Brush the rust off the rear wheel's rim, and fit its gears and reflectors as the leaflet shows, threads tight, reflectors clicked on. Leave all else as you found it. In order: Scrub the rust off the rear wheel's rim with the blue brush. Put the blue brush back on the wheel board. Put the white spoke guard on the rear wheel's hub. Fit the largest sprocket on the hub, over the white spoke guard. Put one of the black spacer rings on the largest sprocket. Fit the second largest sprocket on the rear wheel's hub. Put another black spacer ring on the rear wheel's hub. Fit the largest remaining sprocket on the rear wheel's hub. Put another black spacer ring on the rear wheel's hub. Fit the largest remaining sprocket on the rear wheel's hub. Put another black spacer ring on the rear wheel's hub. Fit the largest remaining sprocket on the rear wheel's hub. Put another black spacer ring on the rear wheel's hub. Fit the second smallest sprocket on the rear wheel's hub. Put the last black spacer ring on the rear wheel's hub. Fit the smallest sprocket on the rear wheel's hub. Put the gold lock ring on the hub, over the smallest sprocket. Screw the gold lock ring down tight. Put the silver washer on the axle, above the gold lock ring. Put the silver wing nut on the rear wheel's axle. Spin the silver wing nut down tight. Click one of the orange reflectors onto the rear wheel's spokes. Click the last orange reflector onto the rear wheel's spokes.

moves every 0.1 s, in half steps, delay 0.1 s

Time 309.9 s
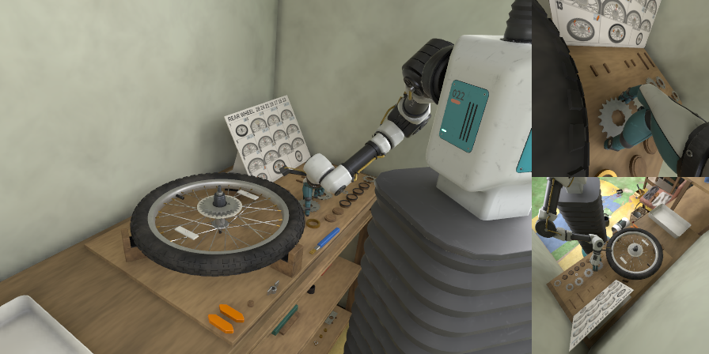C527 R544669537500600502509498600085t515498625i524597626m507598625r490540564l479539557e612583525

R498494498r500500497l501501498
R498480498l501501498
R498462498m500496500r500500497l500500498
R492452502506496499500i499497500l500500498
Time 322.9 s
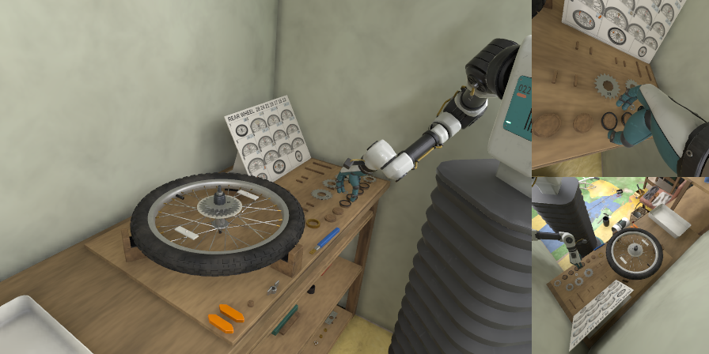C527 R579660544500600501458499591051t515514625i524580626m506580625r490540566l479539559e661580542

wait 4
R497498497
R495498497
hold
hold
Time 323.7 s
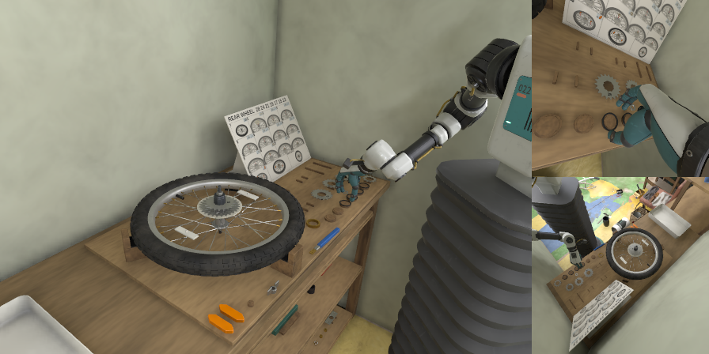C527 R578660544500600501458499591051t515514625i524580626m506580625r490540566l479539559e661580542

hold
R501510498
R501522496
R499526496
R498524499
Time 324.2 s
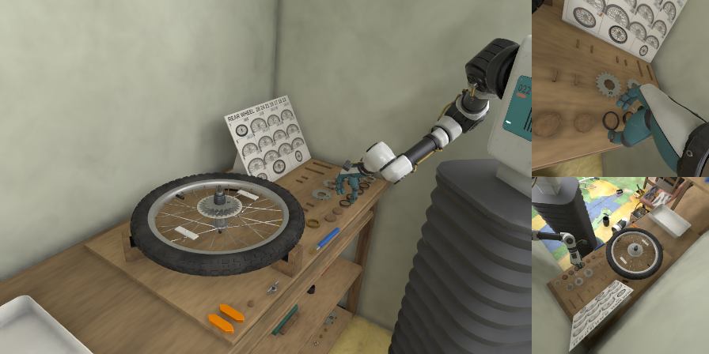C527 R579663544500600501458499591051t515514625i524580626m506580625r490540566l479539559e663585537

R498520499
R499516496
R499510498
hold
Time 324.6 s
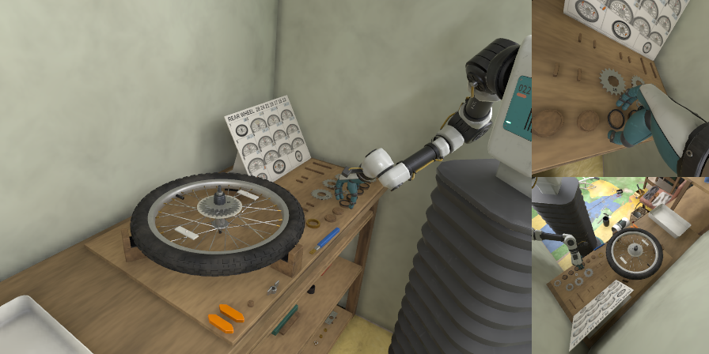C527 R579668544500600501458499591051t515514625i524580626m506580625r490540566l479539559e664590533

hold
Rt500506500i500494500m500494500
Rt500512500i500488500m500488500
Rt500509500i500492500m500491500
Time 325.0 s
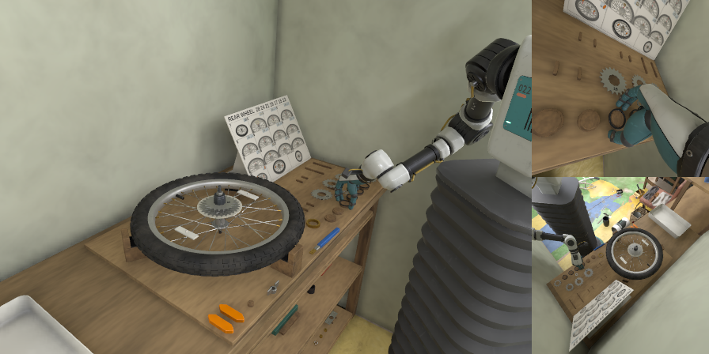C527 R579668544500600501458499591041t515518625i524574626m506574625r490540566l479539559e664590533

Rt500506499i500498499m500498499r500500499
Rt501512497i499497498m500497498r500500497l500500498
Rt501519495i499493498m500493497
R499494496t501517496r500500497l501500497
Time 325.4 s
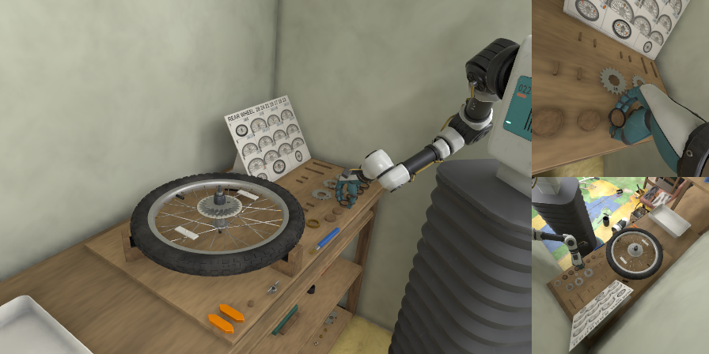C527 R579668544500600501458499591036t515522624i524573625m506573625r490540564l479539558e664590533

R497480497t501517496i499490498m500490497r500500497
R493464496500498500500l501501497
R485454490498494501500r500500497
R474454481498488501500l500500498
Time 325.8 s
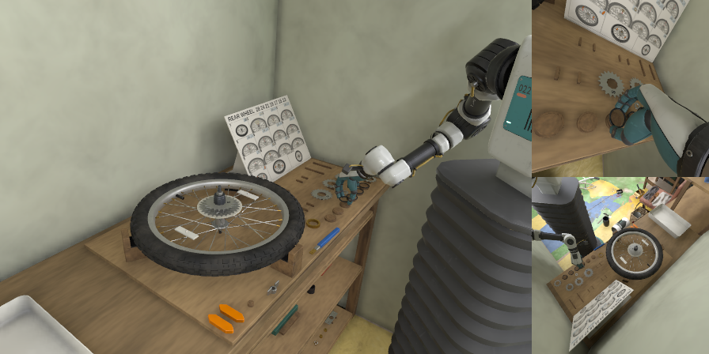C527 R577662543499600501456499590035t515523624i524572625m507573625r490540561l479540555e662584539

R454454463498478501500r500501497l500500498
R438452451496470501500
R426450446496464501500
R422450447498462501500i499491499r500501498l500501499
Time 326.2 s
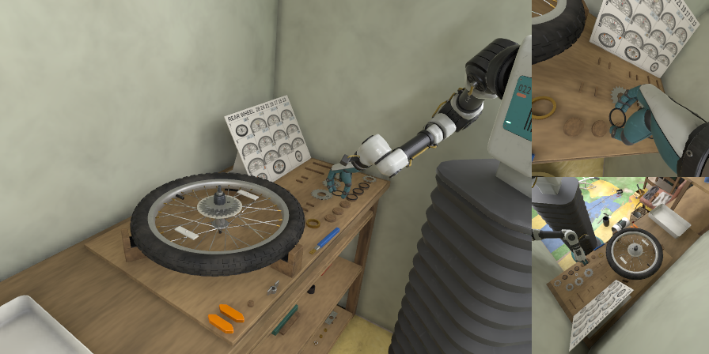C527 R566652534499600498439501579035t515522624i524572625m507573625r490541558l479540553e655583542

R421452450501462502500
R420452452502464501500
R416452455502464501500r499501499l500501499
R413452458502462501500
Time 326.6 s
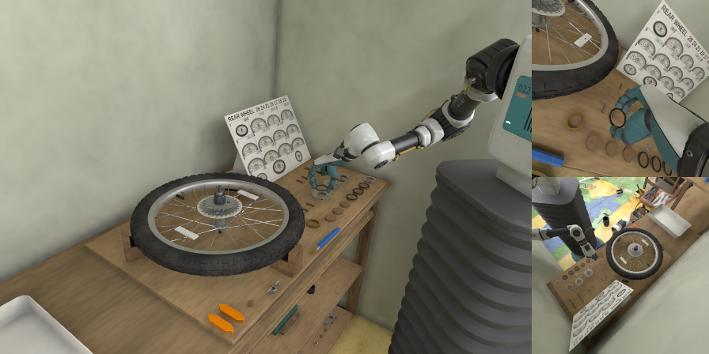C527 R549642525499600499420500560035t515522624i524572625m507573625r490542557l478541552e646592537

R412456463504462501500
R410458463504464501500
R411460465505466503500
R409462466505466503500
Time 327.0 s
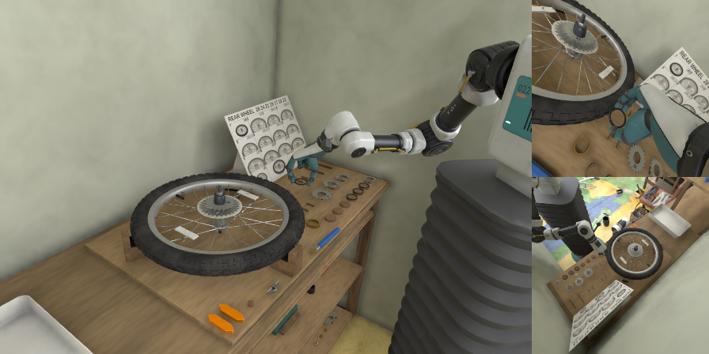C527 R530634518498600501407498537035t515522624i524572625m507573625r490542556l478542551e631602527

R408464464502464501500
R408466462502464501500
R408468462502464501500
R409470459502464501500
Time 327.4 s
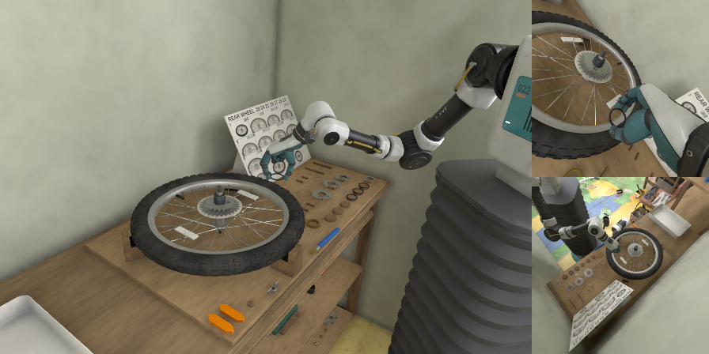C527 R511627510497600502401497511035t515522624i524572625m507573625r490542556l478542551e611606514

R409472459501464502500
R411474457501464502500
R412476454501464502500
R414482454500464500500
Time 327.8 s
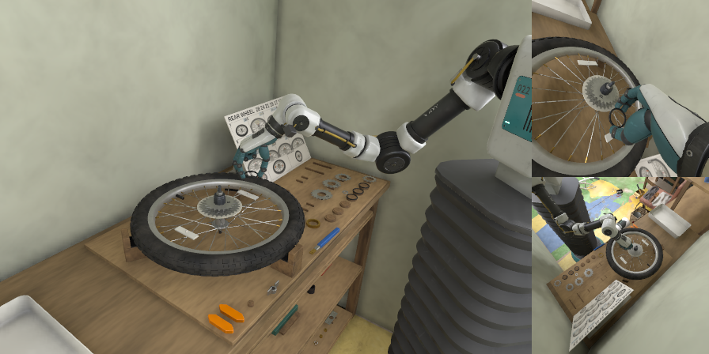C527 R491623501497600502401497484035t515522624i524572625m507573625r490542556l478542551e591602502

R416490455499464498500
R421500458499466498500
R443518467498474499500t503517496m499491498r500501499
R467534478498482499500
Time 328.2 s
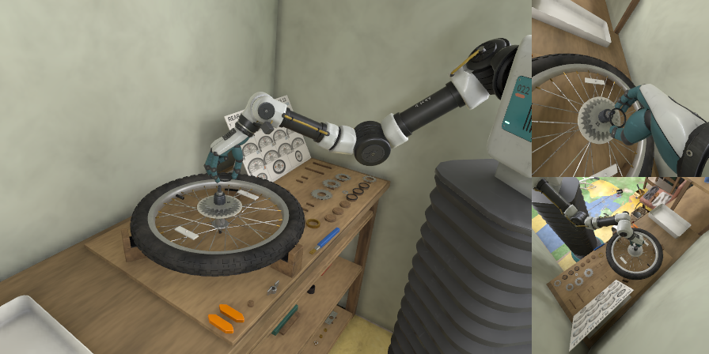C527 R474623493499600500408499461035t515522624i524572625m506573625r490542556l478542551e574590492

R489540491
R499534498
R504520501
hold
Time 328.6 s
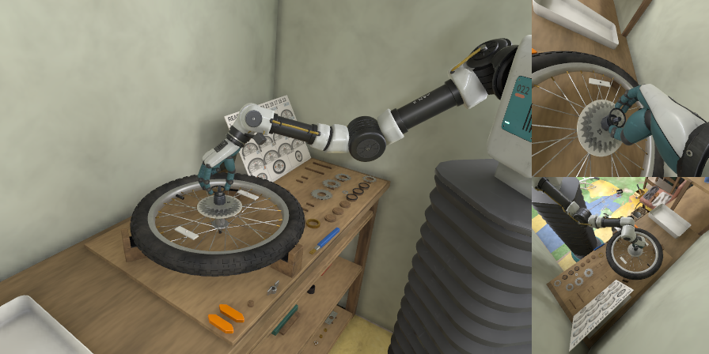C527 R473631492499600499409499458035t517522624i524572625m506572625r490543556l478542551e572588490

Rt500517496i498490498
hold
hold
hold
hold
